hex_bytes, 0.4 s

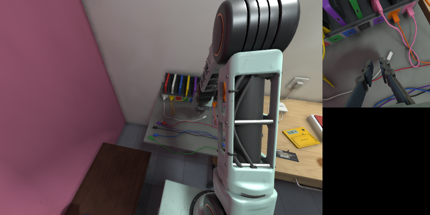R 237 628 509, 16 93 33, 94 -4 -35, 19. Base. Camera 696, 0 76 65, 100 0 0

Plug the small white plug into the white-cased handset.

7FC84480E62D909AFDDBF800800800
